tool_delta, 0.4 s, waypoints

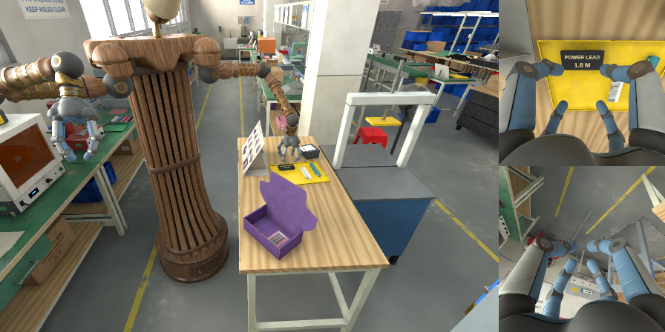R -542 387 661, 8 87 -49, 98 -17 -13, 37, tips 0 -28 179, 28 -1 179, 0 28 178, -28 0 179. L 285 895 1505, 0 100 0, 58 0 82, 97, tips 0 58 179, 59 0 179, 0 -59 179, -59 0 179. Base. Camera 1019, 0 54 84, 100 0 0

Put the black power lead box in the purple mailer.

R500500500500500500501i500500500m500500500r500500500 L520523569500500500501i500500500m499499500r499500500 B500500500
